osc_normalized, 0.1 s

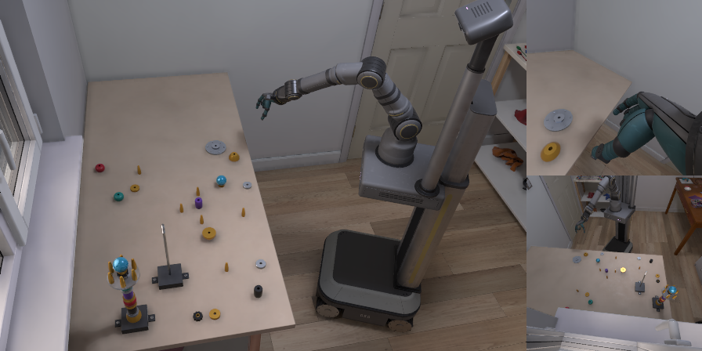R 612 -75 215, 37 20 -91, 47 -88 -1, 42, tips 13 2 104, 13 76 105, 5 37 63. Base. Camera 330 1521 1453, 11 -70 -70, -98 -20 5

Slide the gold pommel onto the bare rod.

[0.070, 0.070, -0.119, 0.007, -0.016, -0.021, -0.04, 0.000, 0.000, 0.000, 0.000, 0.000, 0.000, 0.000, 0.000, 0.000, 0.000, 0.000, 0.000]
